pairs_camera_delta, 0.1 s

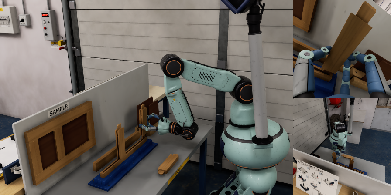R -11 137 1703, -91 -12 41, 42 -31 85, 32, tips 0 -36 146, 9 17 140, -2 17 138. Base. Camera 839, -4 -94 -33

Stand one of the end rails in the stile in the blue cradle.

position x=+0 y=+8 z=+3 rotation rx=+0.2 ry=+0.4 rz=-0.9 grip=-15 thumb thumb_x=+0 thumb_y=+38 thumb_z=-18 index index_x=-18 index_y=-23 index_z=-17 middle middle_x=+12 middle_y=-22 middle_z=-15 | base forward=+0 left=+0 turn_left=+0.0
